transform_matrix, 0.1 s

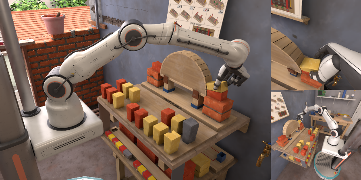R 783 -270 215, 1 38 -92, 100 -1 1, 50, tips 20 31 176, 34 102 178, 9 102 178, -14 61 80, -31 59 72. Base. Camera -155 -823 709, 52 72 -46, 81 -58 -1
matrix: 0.005 1.000 0.008 0.783 0.923 -0.008 0.384 -0.270 0.384 0.005 -0.923 0.215; gripper: 0.050; thumb: 0.020 0.031 0.176; index: 0.034 0.102 0.178; middle: 0.009 0.102 0.178; ring: -0.014 0.061 0.080; little: -0.031 0.059 0.072
base: 0.000 0.000 0.000

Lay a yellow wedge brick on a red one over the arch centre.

matrix: 0.005 1.000 0.007 0.783 0.923 -0.007 0.385 -0.270 0.385 0.005 -0.923 0.214; gripper: 0.037; thumb: 0.021 0.031 0.176; ring: -0.014 0.061 0.079
